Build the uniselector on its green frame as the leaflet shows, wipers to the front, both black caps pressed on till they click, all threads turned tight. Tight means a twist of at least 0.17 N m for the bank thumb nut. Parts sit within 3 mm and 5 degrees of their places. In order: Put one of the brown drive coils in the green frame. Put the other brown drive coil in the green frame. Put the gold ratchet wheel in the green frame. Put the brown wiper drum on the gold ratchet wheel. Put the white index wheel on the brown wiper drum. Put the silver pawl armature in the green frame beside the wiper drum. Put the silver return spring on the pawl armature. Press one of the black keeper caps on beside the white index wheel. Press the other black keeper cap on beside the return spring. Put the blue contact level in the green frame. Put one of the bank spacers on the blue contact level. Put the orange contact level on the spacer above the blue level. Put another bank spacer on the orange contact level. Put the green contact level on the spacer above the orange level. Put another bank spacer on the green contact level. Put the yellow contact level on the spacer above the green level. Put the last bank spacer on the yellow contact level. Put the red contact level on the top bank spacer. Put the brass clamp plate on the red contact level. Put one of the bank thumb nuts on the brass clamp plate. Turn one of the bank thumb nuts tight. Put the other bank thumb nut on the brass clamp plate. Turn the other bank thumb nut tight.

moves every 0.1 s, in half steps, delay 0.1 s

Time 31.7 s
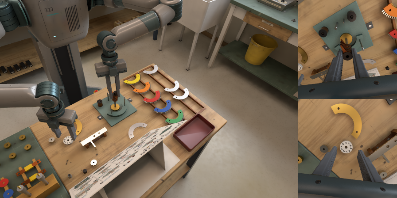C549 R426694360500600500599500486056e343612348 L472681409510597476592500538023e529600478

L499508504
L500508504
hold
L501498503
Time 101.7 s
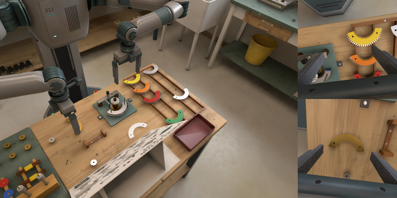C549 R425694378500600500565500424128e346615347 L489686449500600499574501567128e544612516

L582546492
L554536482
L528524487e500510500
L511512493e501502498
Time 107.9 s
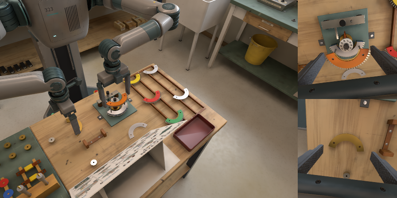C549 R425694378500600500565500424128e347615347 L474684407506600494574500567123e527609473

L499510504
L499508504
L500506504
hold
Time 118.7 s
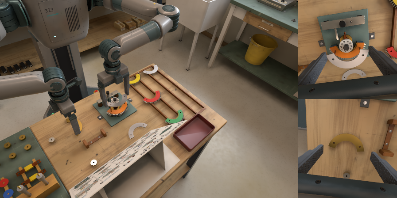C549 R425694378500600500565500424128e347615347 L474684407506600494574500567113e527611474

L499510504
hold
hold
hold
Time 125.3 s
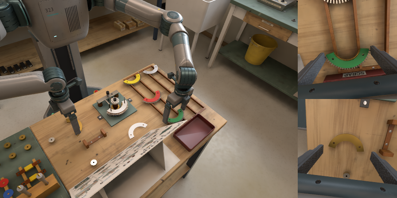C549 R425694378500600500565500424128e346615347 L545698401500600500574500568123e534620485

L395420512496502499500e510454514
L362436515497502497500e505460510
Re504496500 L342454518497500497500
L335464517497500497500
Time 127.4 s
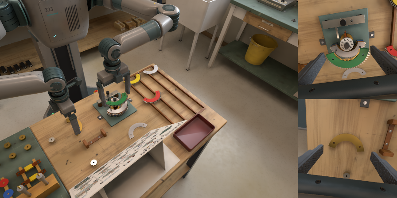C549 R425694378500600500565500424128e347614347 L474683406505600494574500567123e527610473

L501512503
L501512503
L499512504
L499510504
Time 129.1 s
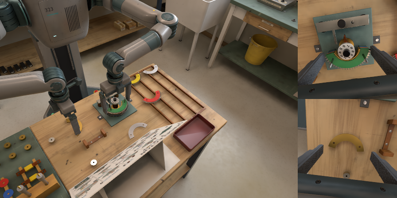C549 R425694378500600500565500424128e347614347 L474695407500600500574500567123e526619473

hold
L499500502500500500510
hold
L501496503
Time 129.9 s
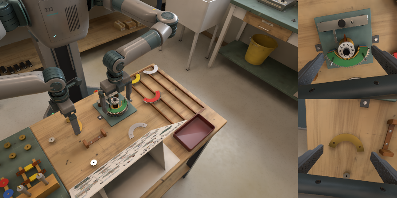C549 R425694378500600500565500424128e347614347 L474690407500600500574500567128e527616473

L530384558
L544394593
L562428626
L572458644
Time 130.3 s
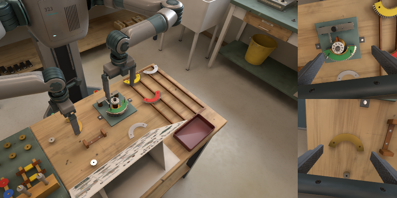C549 R425694378500600500565500424128e347614347 L480673419500600499574500567128e534605485

L577488655
L578506657e553508665
L576518657e545516675
L577526655e533522679
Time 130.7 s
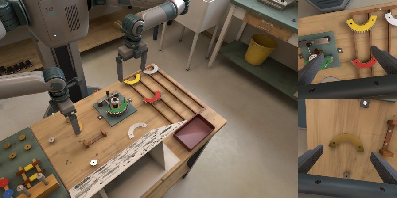C549 R425695378500600500565500424128e347614347 L493672444500600499574501567128e544605513

L575532654e520526685
L575542654e506530688
L572550649e493532690
L569558641
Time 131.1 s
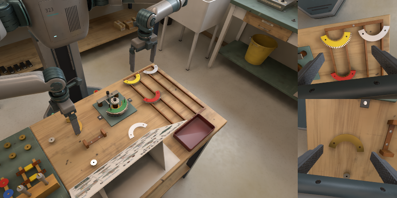C549 R425694378500600500565500424128e347614347 L506678470500600499575501567128e546610545

L558572620
L544576593
L528568557
L513552528
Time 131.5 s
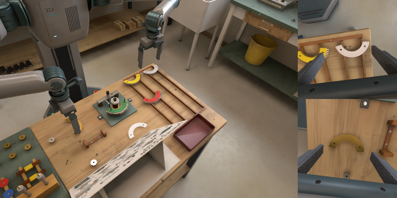C549 R425694378500600500565500424128e347615347 L514691487500600500575501567128e541616567

L505530510
hold
hold
hold
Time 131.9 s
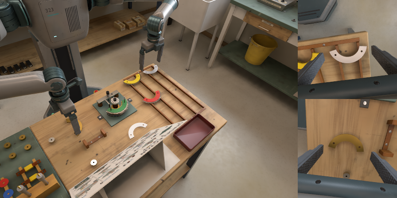C549 R425694378500600500565500424128e347615347 L515695488500600500574500567128e541618569

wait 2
L499516502
L501532503500498500500
L501540503
L499536502
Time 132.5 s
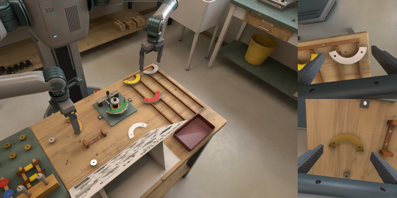C549 R425694378500600500565500424128e347615347 L515698489500600500574500567128e541619568

L497524501
L497512501
hold
hold
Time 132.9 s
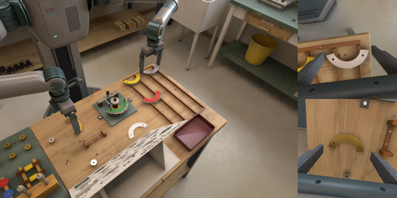C549 R425694378500600500565500424128e347615347 L515702489500600500574500567128e541621568

hold
L498498499500500500479
hold
hold
hold
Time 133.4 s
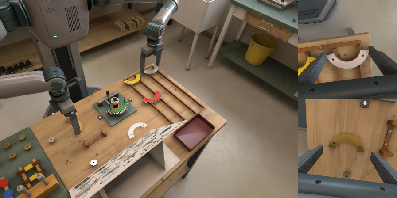C549 R425694378500600500565500424128e347615347 L515702488500600500574500567113e541621568

L499490502
L499476502500500500493
L495460496500500500504
L489446485e508474479
L477440459
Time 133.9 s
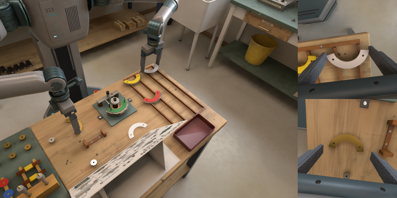C549 R425694378500600500565500424128e347615347 L515698488500600500574500567113e541619568

L458442424498500499500
L444448394497500497500
L432452374
L425456363497500497500e517482318
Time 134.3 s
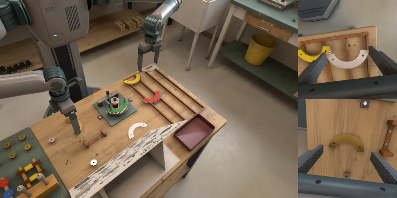C549 R425694378500600500565500424128e347614347 L510690478500600499574500567113e544616555

L422460362497500497500e503478315
L422462360495500496500e492478322
L424464361494500498500e478480330
L425466359494500498500e466480334
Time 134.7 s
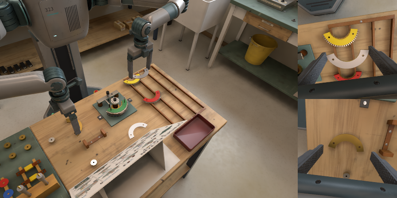C549 R425694378500600500565500424128e347614347 L497683452503600498574499568113e545612517

L425468359494500498500
L422472360495500496500
L422476360493502495500
L428488368
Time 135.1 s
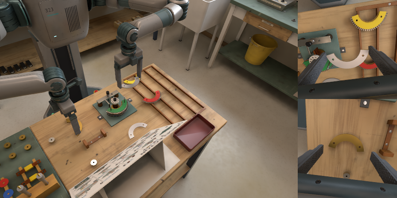C549 R425694378500600500565500424128e347614347 L484678428504600496574499568113e536609490

L438504385
L455518415496500499500
L472526449
L488524476
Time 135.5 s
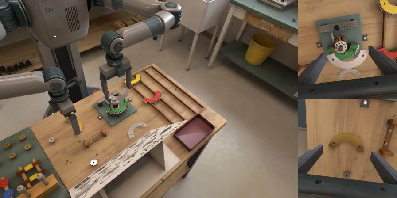C549 R425694378500600500565500424128e347614347 L474679409506600495574499567113e527610474

hold
hold
hold
hold
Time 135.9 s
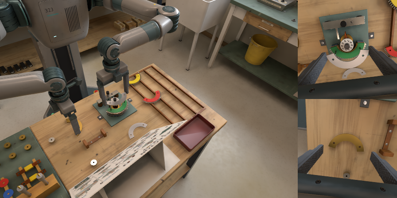C549 R425694378500600500565500424128e347614347 L473681407506600494574500567113e527611473

hold
hold
L503498503
hold
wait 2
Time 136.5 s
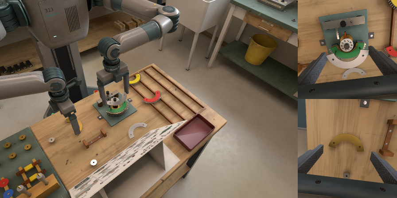C549 R425694378500600500565500424128e347614347 L474681407506600494574500567113e527611474

hold
L499502504
L499506502
L499510502
L499510502
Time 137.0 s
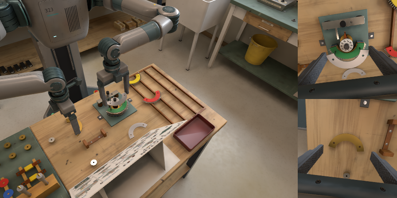C549 R425694378500600500565500424128e347614347 L474682407506600494574500567113e527612473

L501512503
L500512504
L500512504
L499512504
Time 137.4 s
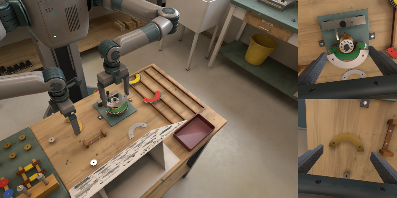C549 R425694378500600500565500424128e347614347 L474685407506600494574500567113e527613473

L499510504
hold
hold
hold
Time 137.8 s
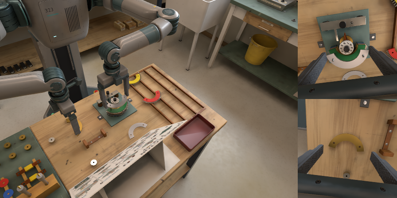C549 R425694378500600500565500424128e347614347 L474686407506600494574500567113e527614473

L499506502
L499518504
L499530502504500506500
L499538502509500510500
L499534502511500511500
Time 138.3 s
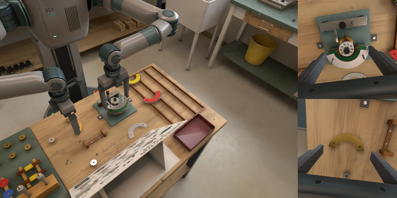C549 R425694378500600500565500424128e347614347 L474690407504600496574500567113e527617473

L501526503508500507500
L501512503
hold
hold
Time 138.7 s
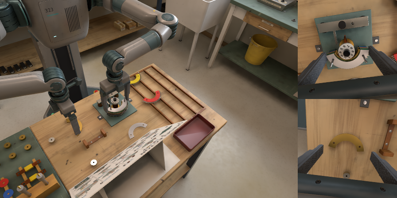C549 R425694378500600500565500424128e347614347 L474693407500600500574500567113e527620473

hold
L501502503500500500510
hold
hold
hold
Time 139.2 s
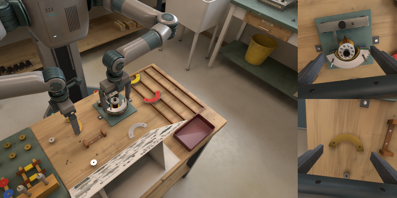C549 R425694378500600500565500424128e347614347 L474693407500600500574500567122e527620473

L501500503
L501486503
L500466504
L501430509e505454504
L503400520500500500505
L511392549
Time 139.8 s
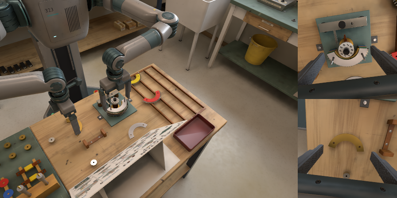C549 R425694378500600500565500424128e347614347 L474687407500600500574500567125e527614474

L522406583
L532448619
L539492641
L539528651
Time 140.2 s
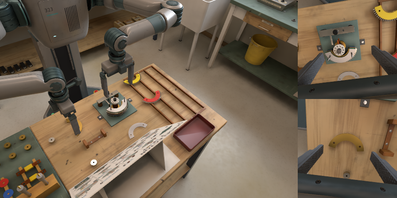C549 R425694378500600500565500424128e347614347 L478673421501600499574500567128e535607487

L539550651e553530631
L538564649
L537570642
L532570625
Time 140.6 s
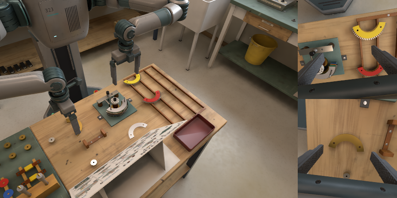C549 R425694378500600500565500424128e347615347 L484682446501600499574500567128e543613510

L525564603
L516554572
L509540544
L503524520
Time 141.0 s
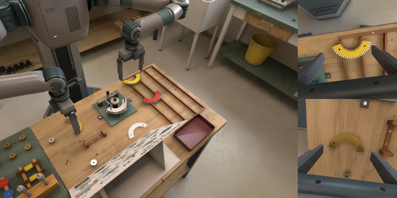C549 R425694378500600500565500424128e347615347 L488692462500600499574500567128e546620525

hold
hold
hold
hold
hold
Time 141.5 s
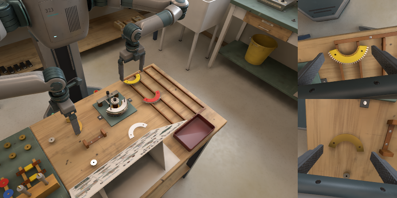C549 R425694378500600500565500424128e347615347 L489694463500600500574500567128e546621526

L498498499
hold
hold
L498500499
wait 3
L501514503
L502530505
L502542505
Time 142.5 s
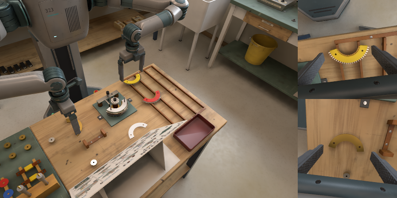C549 R425694378500600500565500424128e347615347 L489696463500600500574500567128e546622525

L500540504
L501526503
L499512502
hold
